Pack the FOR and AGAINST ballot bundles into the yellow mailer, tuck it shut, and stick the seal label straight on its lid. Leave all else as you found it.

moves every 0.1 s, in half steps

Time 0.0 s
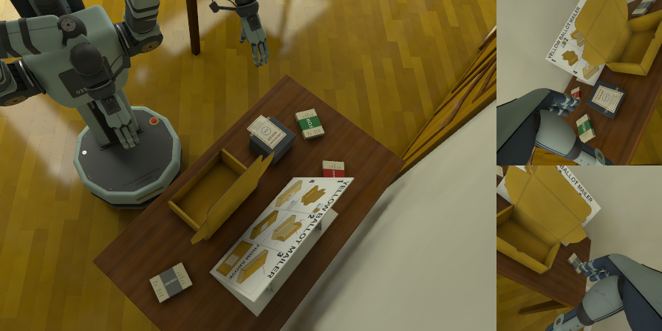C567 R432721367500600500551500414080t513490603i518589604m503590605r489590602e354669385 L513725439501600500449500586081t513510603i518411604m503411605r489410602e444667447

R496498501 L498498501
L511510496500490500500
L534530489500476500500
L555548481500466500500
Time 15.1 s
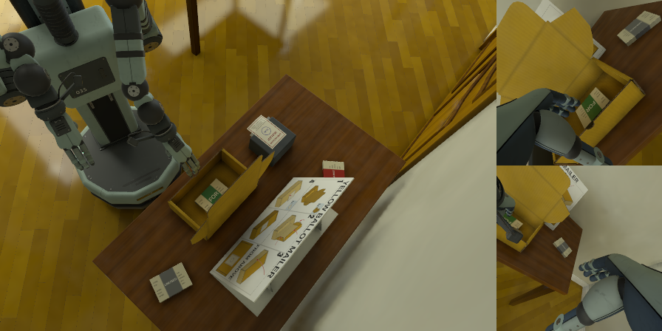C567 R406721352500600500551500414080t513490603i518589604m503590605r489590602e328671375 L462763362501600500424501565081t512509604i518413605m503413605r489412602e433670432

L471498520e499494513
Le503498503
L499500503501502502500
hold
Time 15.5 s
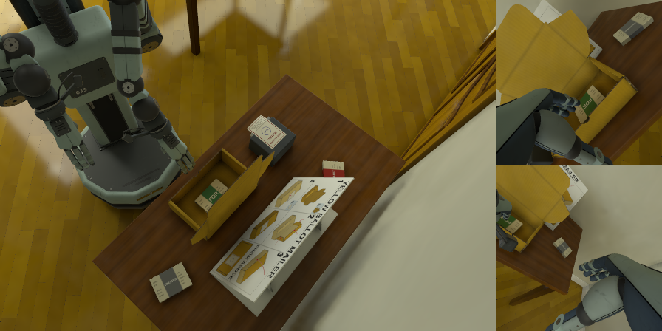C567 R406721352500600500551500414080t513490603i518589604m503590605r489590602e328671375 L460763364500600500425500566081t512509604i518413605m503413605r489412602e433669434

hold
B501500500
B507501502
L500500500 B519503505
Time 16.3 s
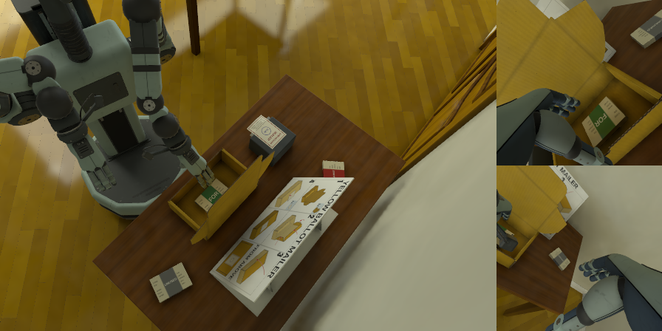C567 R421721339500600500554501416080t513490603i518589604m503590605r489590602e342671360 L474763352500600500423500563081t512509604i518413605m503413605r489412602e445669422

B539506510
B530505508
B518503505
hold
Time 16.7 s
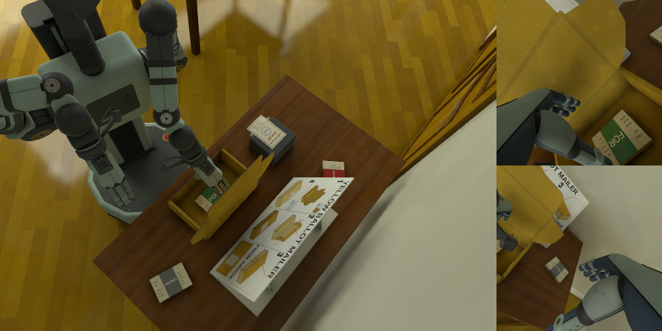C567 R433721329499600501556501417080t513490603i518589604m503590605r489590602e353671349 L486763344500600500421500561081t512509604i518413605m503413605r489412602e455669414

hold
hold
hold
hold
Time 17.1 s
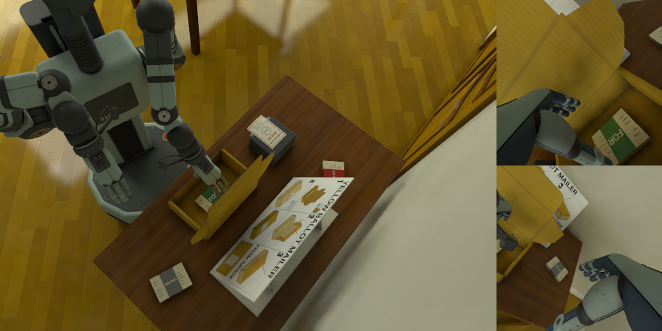C567 R432720330500600500556500417080t513490603i518589604m503590605r489590602e353671349 L485763345500600500421500561081t512509604i518413605m503413605r489412602e455669414

hold
hold
hold
hold
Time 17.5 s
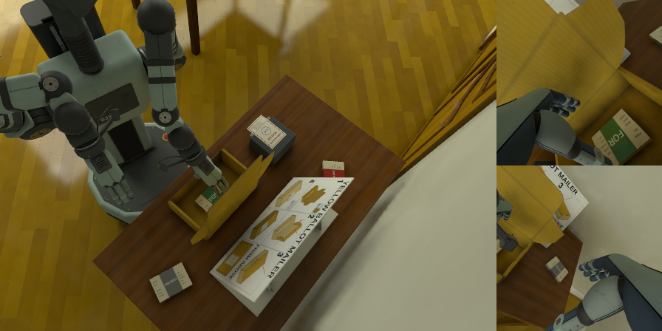C567 R432721330500600500556500417080t513490603i518589604m503590605r489590602e353671349 L485763345500600500421500561081t512509604i518413605m503413605r489412602e455669414

hold
L522488528498498501500t500502499i500498499m500498500r500497500
L546478557498494501500
L557472575496492501500
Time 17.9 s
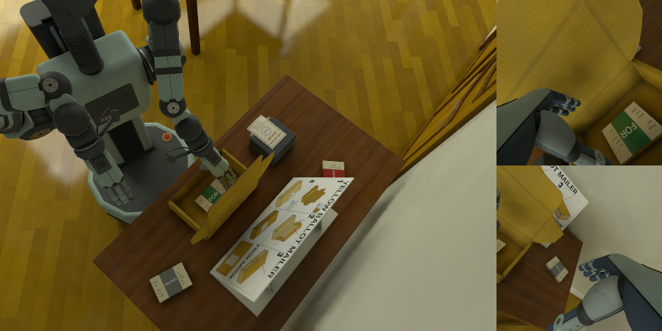C567 R432721330500600500556500417080t513490603i518589604m503590605r489590602e353671349 L492760352500600499419501559081t513510603i518414605m503411605r489410602e457667420

L561470579496492501500e574492585
L561468579498492501500e629516605
L565470580498492501500e651546613
L570470582496490500500e642572612
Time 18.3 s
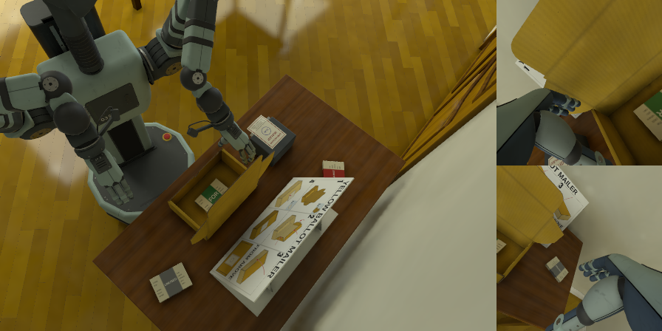C567 R432721330500600500556500417080t513490603i518589604m503590605r489590602e353671349 L506753369499600496416501554081t512510603i518414605m503411605r489409602e481671442

L572472581496488500500e623592602
L582482569496486501500e593592580
L593496552496484501500e564580555
L601512527494484500500e545562528
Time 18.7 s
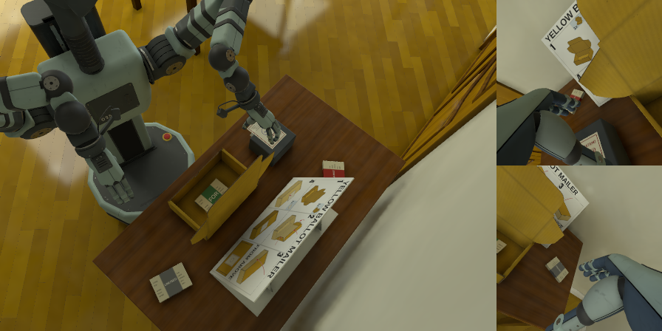C567 R432721330500600500556500417080t513490603i518589604m503590605r489590602e353671349 L525750383499600491411503545081t512510603i518414605m503411605r489409602e502690461

L603528505494482500500e535544501
L601536491494480500500
L599540483494480500500
L600540481492480501500
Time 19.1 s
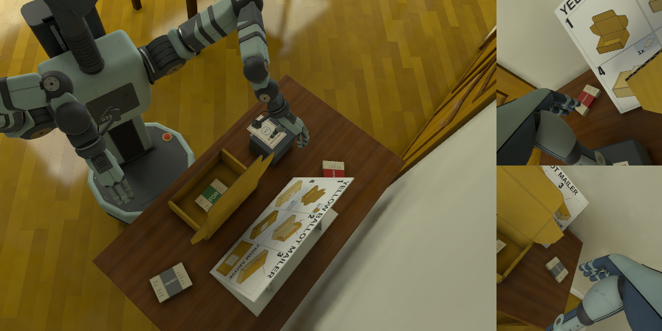C567 R432721330500600500556500417080t513490603i518589604m503590605r489590602e353671349 L548759380499599486405503532081t512510603i518414605m503411605r489409602e509698459

L600540481491480499500
L600540481491482499500
L599540479489482500500
L599540479489480500500
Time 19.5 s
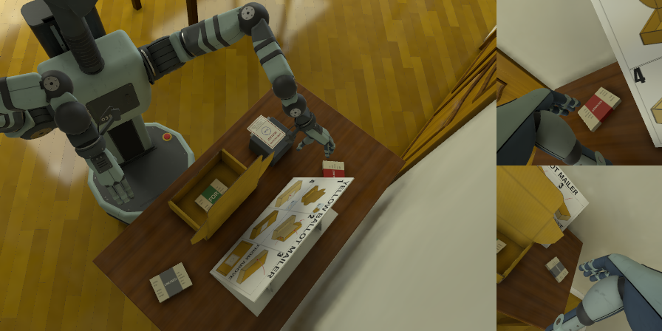C567 R432721330500600500556500417080t513490603i518589604m503590605r489590602e353671349 L568767376500598481402504519081t512510603i518414605m503411605r489409602e514703450

L597538479491480499500
L588534479491484499500
L578528480491486499500
L548516486494490500500
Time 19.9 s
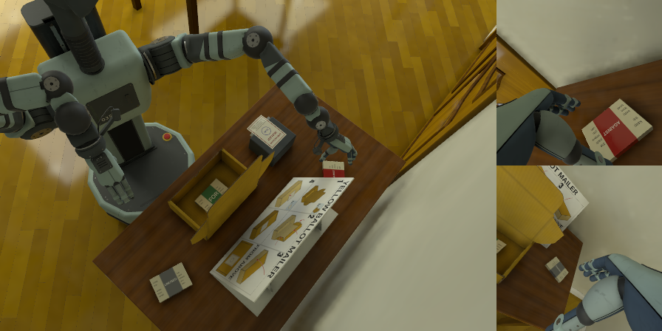C567 R432721330500600500556500417080t513490603i518589604m503590605r489590602e353671349 L589776373502597475400503506081t512510603i518414605m503411605r489409602e517710435

L516504492
hold
hold
hold
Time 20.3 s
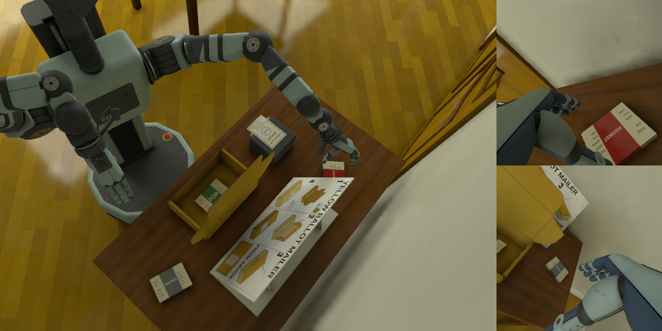C567 R432720330500600500556500417080t513490603i518589604m503590605r489590602e353671349 L591776372502597474400503504081t512510603i518414605m503411605r489409602e517711433

hold
L497498497
hold
L495496498
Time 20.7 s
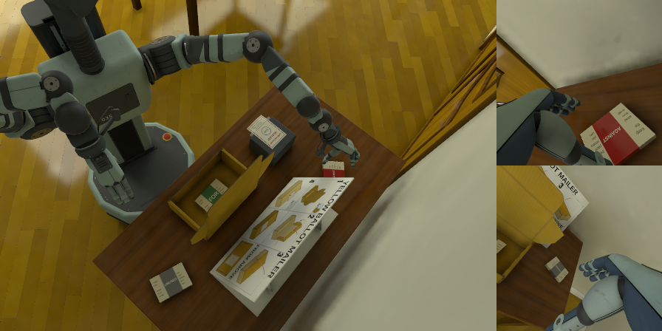C567 R432721330500600500556500417080t513490603i518589604m503590605r489590602e353671349 L591776371502597474400503504081t512510603i518413605m503411605r489409602e517711433

hold
hold
hold
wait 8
L499526503
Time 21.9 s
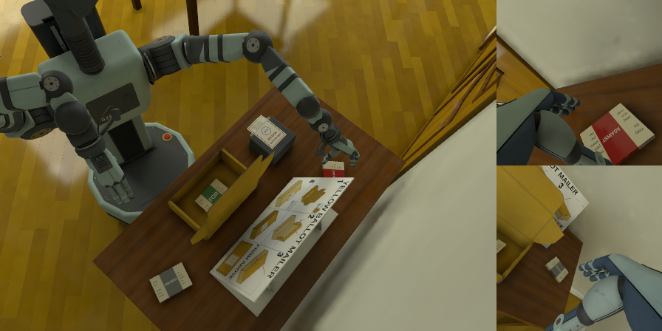C567 R432721330500600500556500417080t513490603i518589604m503590605r489590602e353671349 L591777371502596474400504504081t512510603i518412605m503411605r489409602e517711433

L501552502501502497500
L503556501
L501550502
L499544503
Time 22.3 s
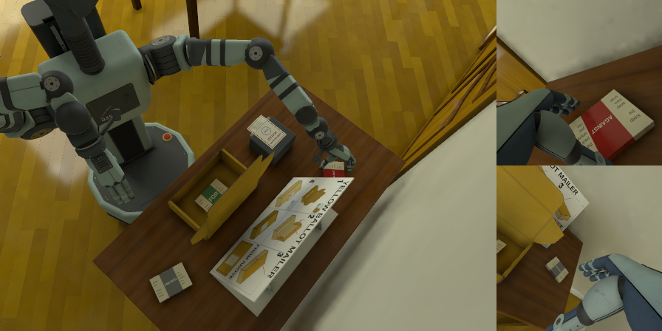C567 R432721330500600500556500417080t513490603i518589604m503590605r489590602e353671349 L592788371503597474400504505081t512510603i518412605m503411605r489409602e519717431

L496536501
L496520501
hold
hold
hold
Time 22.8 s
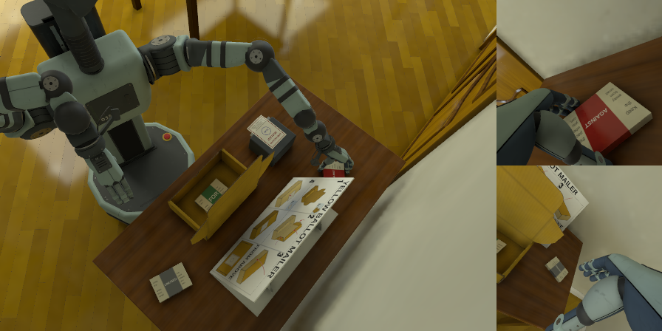C567 R432721330500600500556500417080t513490603i518589604m503590605r489590602e353671349 L591793371503597474400505505081t512510603i518412605m503410605r489409602e520719431

hold
L498500501
hold
hold
hold
Lm501499500
hold
hold
hold
hold
hold
Lm499500500
hold
Lm499500501
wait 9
Lm500500499
hold
hold
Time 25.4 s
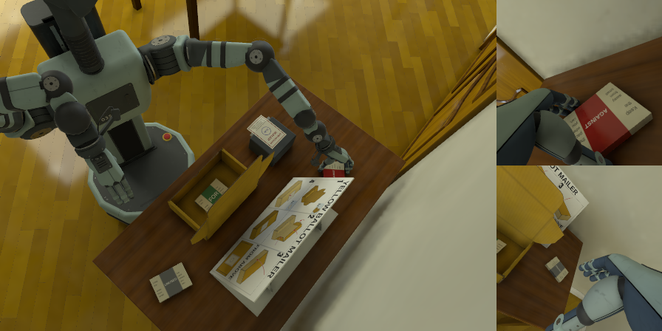C567 R432721330500600500556500417080t513490603i518589604m503590605r489590602e353671349 L592793371503597474400505505081t512511603i518412605m504410605r489409602e520719431

hold
Lt500493502i500502501m500503501r500502500
Lt500490502i500505501m500507501r500506500
Li500508501m500510501r500509500
Li500504500m500512500r500511500
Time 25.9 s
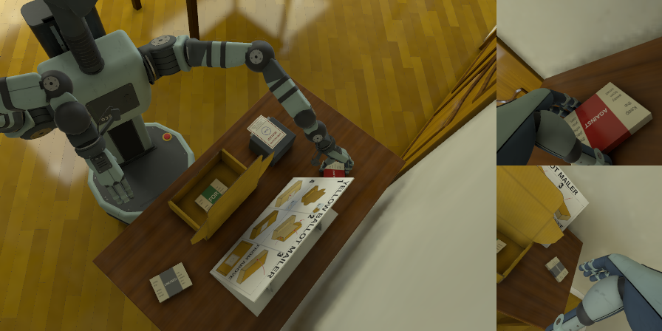C567 R432721330500600500556500417080t513490603i518589604m503590605r489590602e353671349 L592793371503597474400504505076t513505604i518417606m504414605r489415602e520719431

Lt500494500i500503499m500505500r500505500
Lt499500500i500498500m499505500r500505500
Lt500493501i500503500m500501500
Lt500480501i500510501m500505500
Lt501468499i500517501m500508500r500505501
Lt501466498i500516501m500509500r500506501
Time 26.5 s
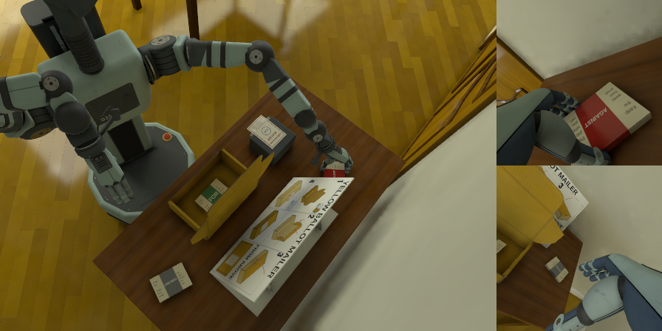C567 R432721330500600500556500417080t513490603i518589604m503590605r489590602e353671349 L592793371503597474400504505070t513503604i518420605m504420605r489420602e520719431

Li499516501m500510500
Lt501470498m500509500r500505501
L497502499t500472499i499515501e493488481
Lt500473499e489480472
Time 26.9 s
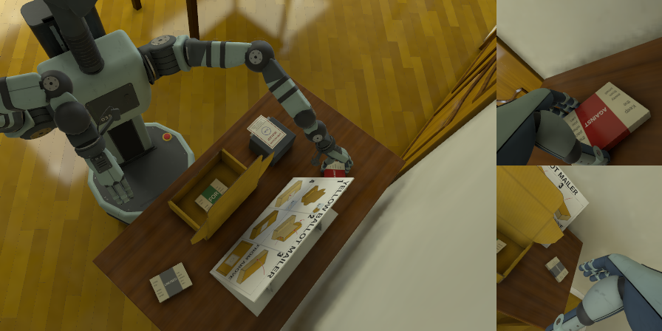C567 R432721330500600500556500417080t513490603i518589604m503590605r489590602e353671349 L592793371503597474400504505068t513501605i517420606m504420605r489420602e519718429

Le488480470
Le487482471
L497502499498502501500e485484467
Li500514501r501504500e487488466
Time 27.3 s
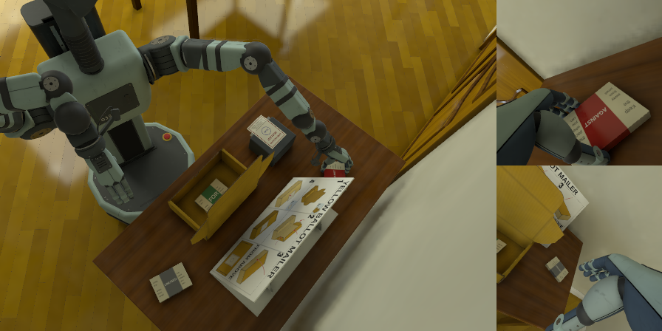C567 R432721330500600500556500417080t513490603i518589604m503590605r489590602e353672349 L592793371503597474400504505069t513501605i517420606m503420605r489420602e516713423

Lt499473499m500508500e486490465
Le486494463
L497502499500500500500e486498463
Le484500463
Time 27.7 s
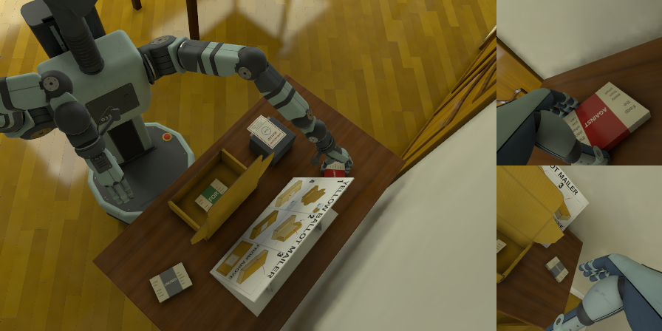C567 R432721330500600500556500417080t513490603i518589604m503590605r489590602e353671349 L592793371503597474400504506069t513501605i517420606m503420605r490420602e513710416

Le485504461
L497496499e484502465
L497472497e485488482
L494444500
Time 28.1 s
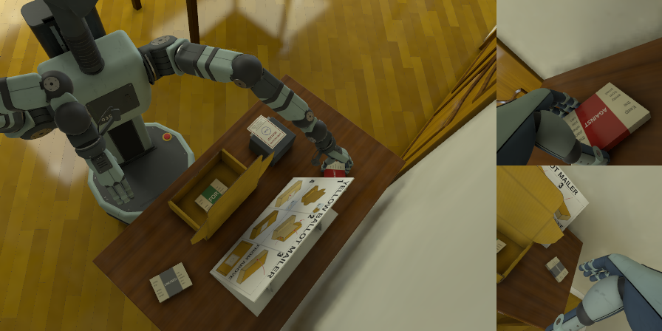C567 R433721330500600500556501417080t513490603i518589604m503590605r489590602e353671349 L592791371502597474400504506069t513501605i517420606m503420605r490420602e509709410

L482424509499504498500
L465424520500506500500
L440436538500510500500
L421448552500514500500
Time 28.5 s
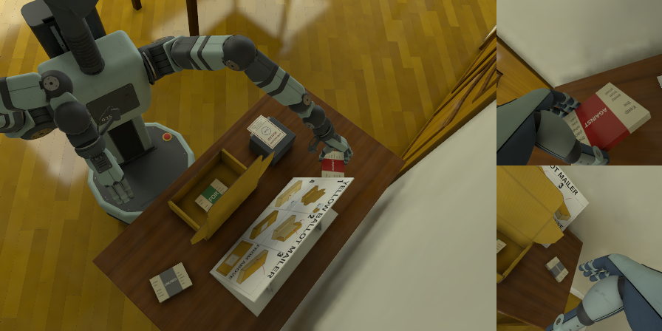C567 R432721330500600500556500417080t513490603i518589604m503590605r489590602e353672349 L584776376502597474401504510069t513501605i517420606m503420605r490420602e502694415

L415454557500516500500e447424535
L413456557501516502500e443432535
L413456557501516502500
L411456558500516500500
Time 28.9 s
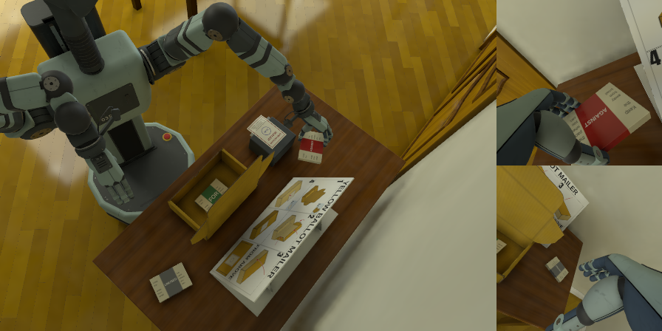C567 R432721330500600500556500417080t513490603i518589604m503590605r489590602e353671349 L568768387499597474402504520069t513501605i517420606m503420605r490420602e490678425

L414454559500516500500e437448565
L412456556501516502500e434456567
L405462537501518502500e423464534
L401472510500518500500e418472482
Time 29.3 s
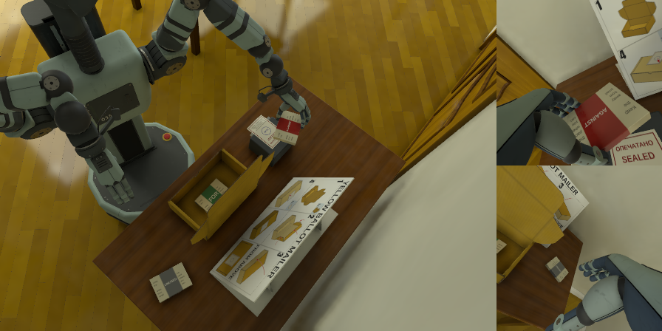C567 R432721330500600500556500417080t513490603i518589604m503590605r489590602e353671349 L549758399496596474405504531069t513501605i517420606m503420605r490420602e474668437

L407490470502518499500e432484458
L415506434503518501500t499473499m501509500r500505501e451494452
L422514421501516502500
L426516419500514500500
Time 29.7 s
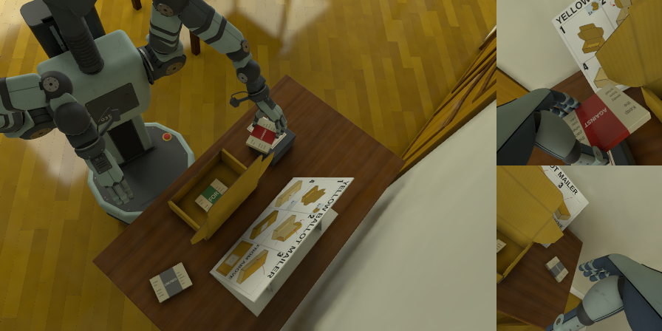C567 R432721330500600500556501417080t513490603i518589604m503590605r489590602e353671349 L527758388492597476410504544069t512501605i517420606m504420605r489419602e461666427

L424516420500514500500
L423516418498516501500
L423516418498516501500
L425516418500514500500e461514461
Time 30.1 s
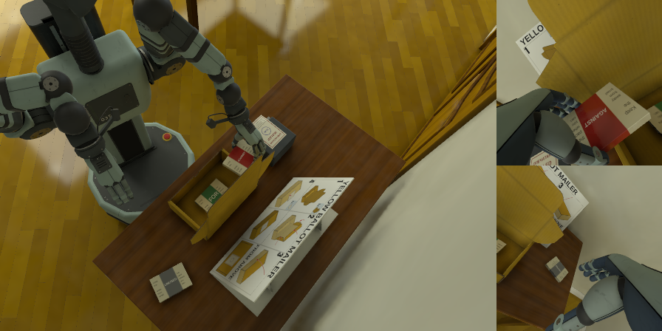C567 R432721330500600500556500417080t513490603i518589604m503590605r489590602e353671349 L512762372490597476415504553069t512501605i518420606m504420605r489419602e451668416

L426516419500514500500e478508481
L427514421498516501500e497504493
L434512429498514501500e506504493
L448510443498510501500e512504491
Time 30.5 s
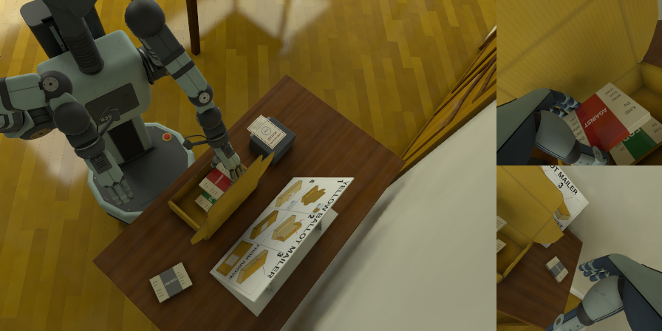C567 R432721330500600500556500417080t513490603i518589604m503590605r489590602e353671349 L496766354487597478422504562069t512501605i518420606m504420605r489419602e448669413

L471504470e510502494
L491498493t501473499i500515501r500504500e506500498
Le502500499
hold
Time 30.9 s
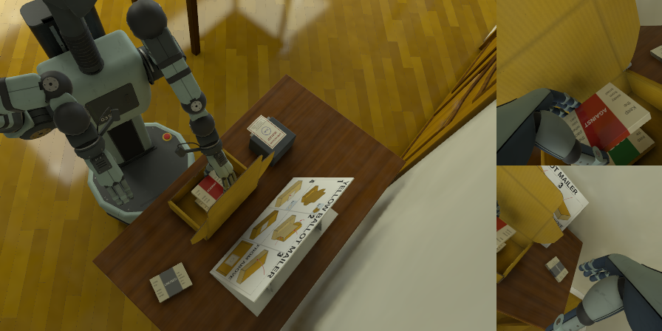C567 R432721330500600500556500417080t513490603i518589604m503590605r489590602e353671349 L491767348486597478424504565069t512501605i518420606m504420605r489419602e449669412

hold
hold
L501500504
hold
L501498504
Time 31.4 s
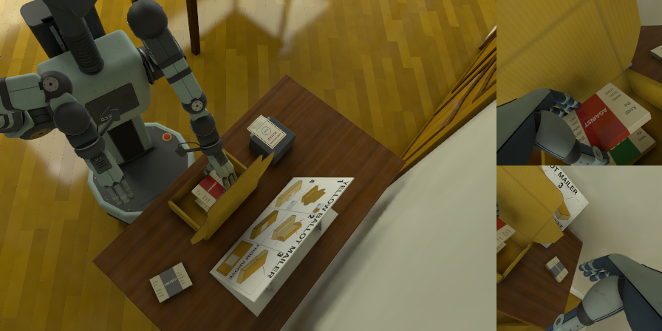C567 R432721330500600500556500417080t513490603i518589604m503590605r489590602e353671349 L491767349486597478424504565069t512501605i518420606m504420605r489419602e450669412

hold
hold
L499502503
L501524504e533506491
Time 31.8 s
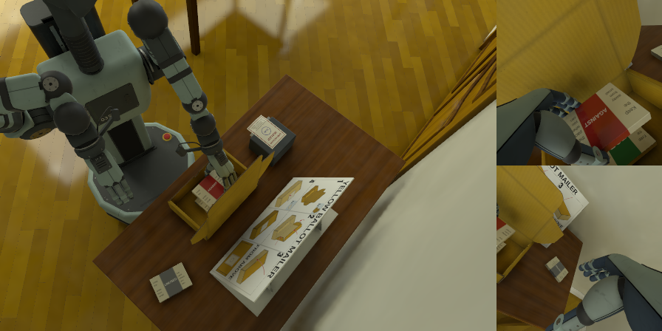C567 R432721330500600500556500417080t513490603i518589604m503590605r489590602e353671349 L492767349486597478424504565069t512501605i518420606m504420605r489419602e450669412

L504548505e551514478
L507560508
L505562509500502500500
L502554506
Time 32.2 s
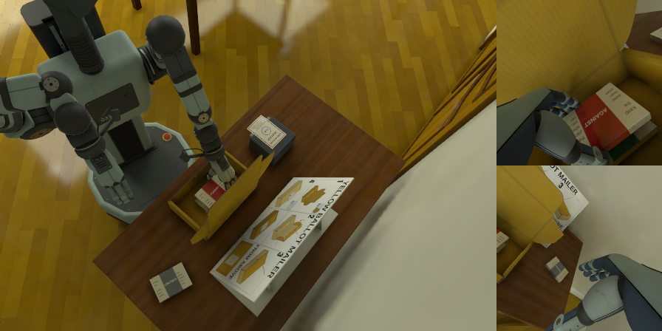C567 R432721330500600500556500417080t513490603i518589604m503590605r489590602e353671349 L493781350486597478425503566069t512501605i518420606m504420605r489419602e460674405

L501544504t502473499m500509500r500505501
L501534504
L499526503
L499512503
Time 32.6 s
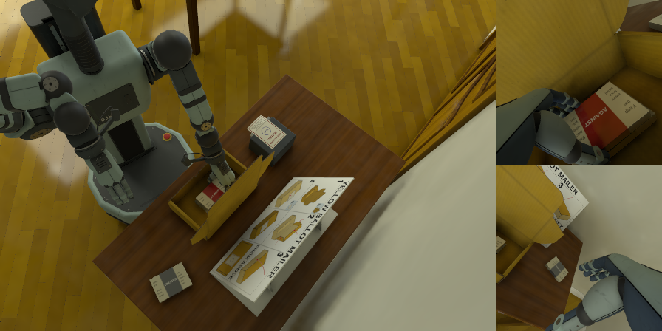C567 R432721330500600500556500417080t513490603i518589604m503590605r489590602e353671349 L493788350486597478425504566069t514501605i518420606m504420605r489420602e464679399

L499502503
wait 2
Lt499479500i499511501m500507500r500503500
Lt500493501i500504501m500502500r500501500
Lt500501500i500499500m500499500r500499500
hold
Li500499500m500499500r500499500
Lt500500501m500499500r500499500
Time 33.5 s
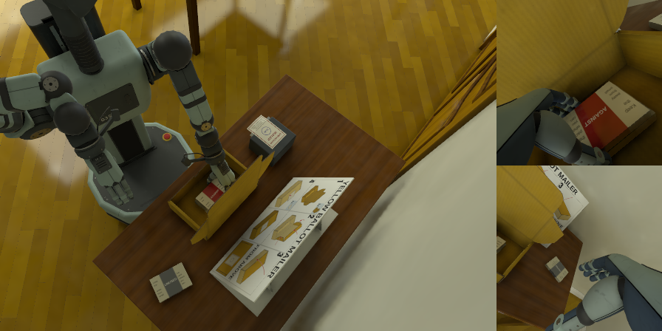C567 R432721330500600500556500417080t513490603i518589604m503590605r489590602e353671349 L493788350486597478425504566073t514504604i518418606m504418605r489419602e464679399

Lt500502500i500498500m500497500r500497500
Lt500505499i500497500m500494500r500494500
Lt499505499i500495499m500495500
Lt499503499
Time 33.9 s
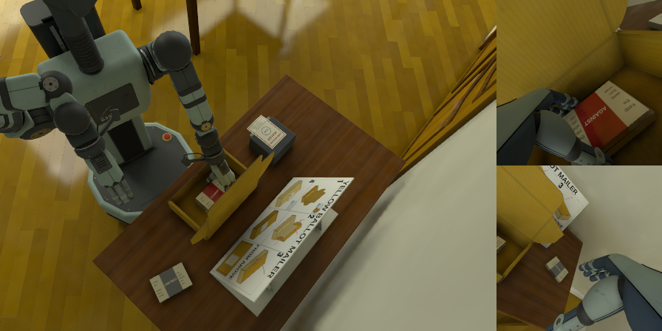C567 R432721330500600500556500417080t513490603i518589604m503590605r489590602e353671349 L493789350486597478425504566079t514506604i518415605m504414605r489414602e464679399

L500498500i500499500
hold
hold
hold
hold
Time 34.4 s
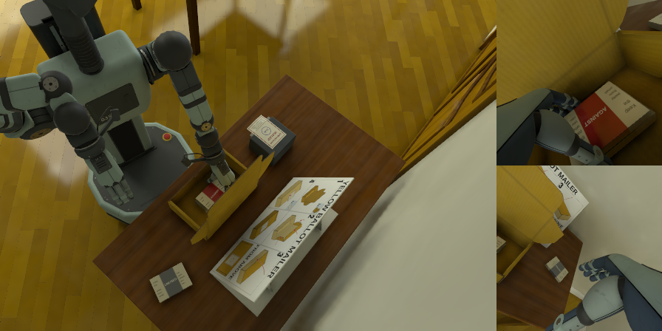C567 R432721330500600500556500417080t513490603i518589604m503590605r489590602e353671349 L493789350486597478425504566081t513509604i518413605m504413605r489412602e464679399

hold
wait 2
L498494501501500497500
L495468498509500495500e481482522
L489440494515498490500e462466540
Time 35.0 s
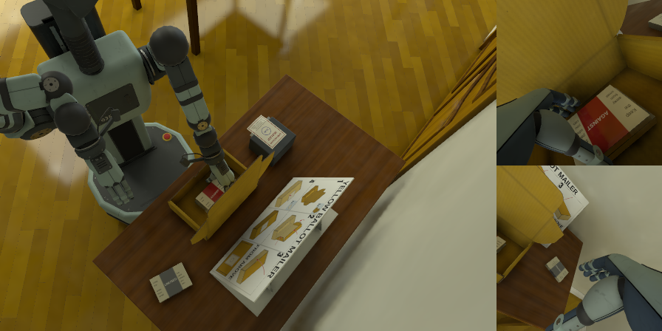C567 R432721330500600500556501417080t513490603i518589604m503590605r489590602e353671349 L493784350489598483424503565081t513509604i518413605m504413605r489412602e462677401

L486424491518498486500e457462549
L485420489520500486500e466468550
L487422488519500488500e481476546
L487432490517500489500e492482535
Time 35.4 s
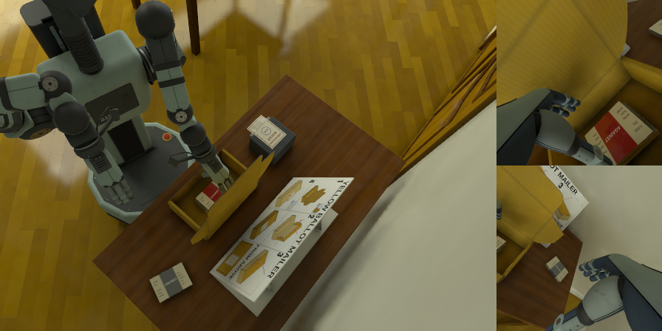C567 R432721330500600500556500417080t513490603i518589604m503590605r489590602e353671349 L490769348498600495424501565081t513509604i518413605m504413605r489412602e454670412

L492460497e498492518
L498488501504500499500
hold
hold
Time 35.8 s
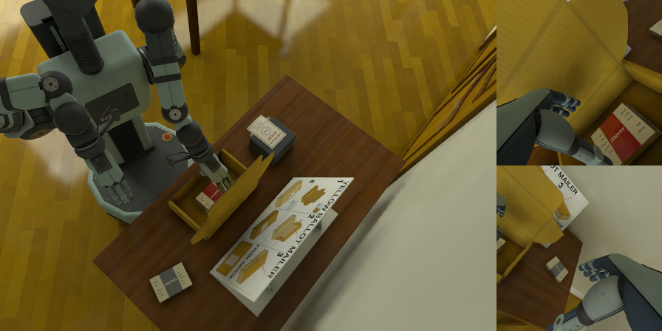C567 R432721330500600500556500417080t513490603i518589604m503590605r489590602e353671349 L489764347500600500424500565081t513509604i518413605m504413605r489412602e454669414

hold
hold
B497500505
B487499518
B474497535
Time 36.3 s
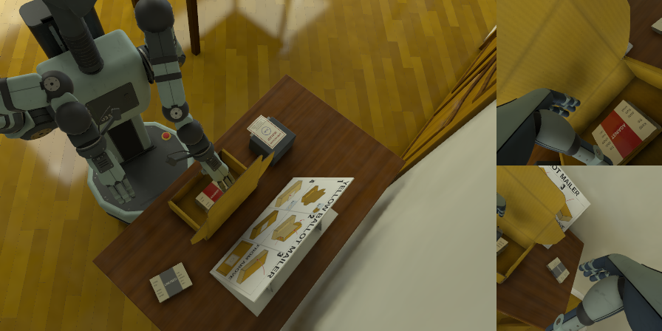C567 R433721332500600501558501419080t513490603i518589604m503590605r489590602e354671350 L490765350500600501423500564081t513509604i518413605m504413605r489412602e453669418

B463495549
B457494558
L497496503 B456494559
B461494553
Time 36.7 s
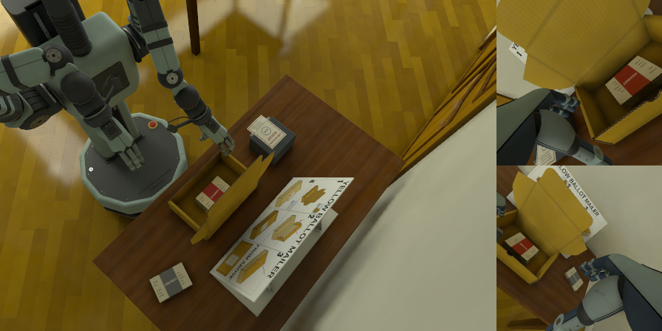C567 R435720354500600500571500429080t513490603i518589604m503590605r489590602e354671357 L488764382501600500413500550081t513508604i518413605m504413605r489412602e441668440

B470496541
B483498524
hold
hold
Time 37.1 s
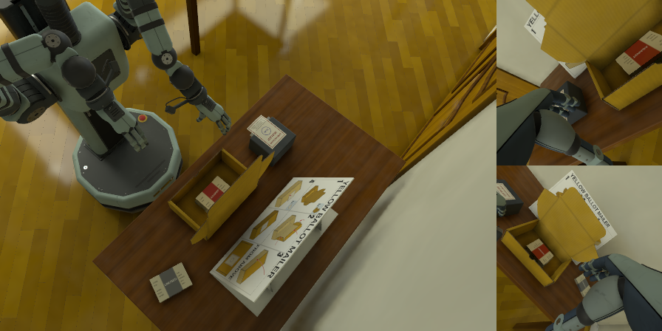C567 R435720364500600500576500435080t513490603i518589604m503590605r489590602e355671360 L486764396500600500410500543081t513509604i518413605m504413605r489412602e434669450

hold
hold
hold
hold
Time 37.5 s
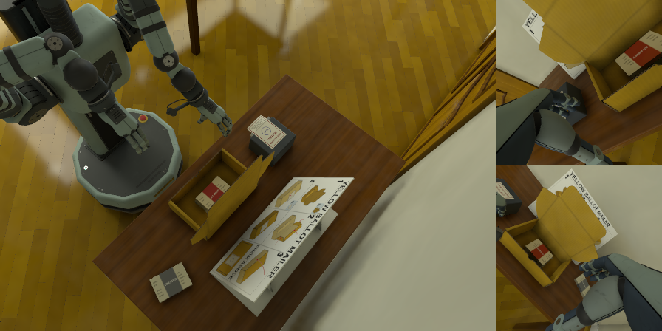C567 R436721363500600500576501435080t513490603i518589604m503590605r489590602e355671360 L487765395500600501410500543081t513509604i518413605m504413605r489412602e434669450

hold
hold
hold
hold
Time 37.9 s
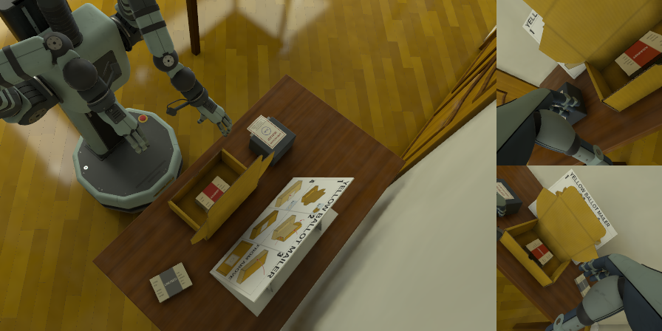C567 R436721363500600500576500435080t513490603i518589604m503590605r489590602e355671360 L487764395500600500410500543081t513509604i518413605m504413605r489412602e434669450

R512508470508502493500t500503501i500497501m500497500r500497500 L523486498488502507500t500497501i500503500m500503500r500503500
R528516433515502483500t500506501i500494501m500493500r500493500 L549472494475506514500t500494501i500507500m500507500r500506500
R541524411522502479500t500509501i500491501m500490500r500491500 L567468491469508519500t500491501i500509500m500510500r500509500
R545528405524502478500t500511500i500490500m500489500r500490500 L576464490466508522500t500491500i500510500m500511500r500511500
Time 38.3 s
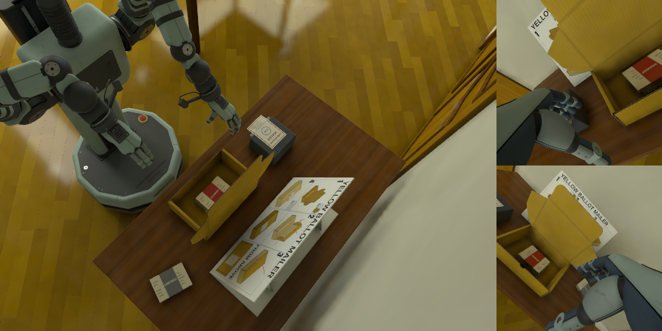C567 R442724351510599511575500434075t513495605i518583606m503583605r490584602e354678350 L495760393491598485411499546072t513504604i518420605m504419605r489418602e446669459

R544528404523504476500t500511500i500490500m500489500r500489500 L576462490464508523500t500493500i500510500m500511500r500511500
R541526402523504476500t500511500i500489500m500489500r500489500 L576460492463508521500t500495499i500511500m500511500r500511500
R541526402523504476500t500511500i500489500m500489500r500489500 L577462489463508521500t500496498i500511500m500511500r500511500
R543528402525504475500t500512500i500489500m500489500r500489500 L578464485465508520500t500494499i500507500m500510500r500510500
